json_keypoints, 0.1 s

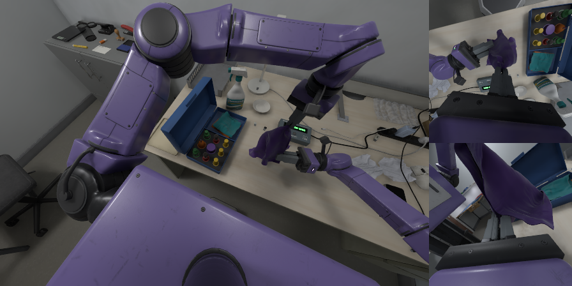R 410 -109 185, -24 97 -5, 87 20 -44, 8. L 453 -83 332, -5 2 -100, 33 94 0, 3. Base. Head 25 62. Camera 109 27 698, 43 20 -88, 42 -91 0
{"right": {"points": [439.3, -225.2, 190.8, 398.1, -111.6, 191.5, 422.8, -106.1, 179.0]}, "left": {"points": [459.1, -84.4, 452.1, 457.1, -71.9, 332.2, 449.6, -93.3, 332.3]}, "base": [0.0, 0.0, 0.000], "head": [0.435, 1.082]}

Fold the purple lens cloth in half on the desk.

{"right": {"points": [442.0, -224.2, 187.0, 403.0, -110.1, 186.9, 423.6, -105.4, 177.1]}, "left": {"points": [459.1, -84.6, 452.1, 456.8, -73.0, 332.2, 449.9, -92.7, 332.3]}}
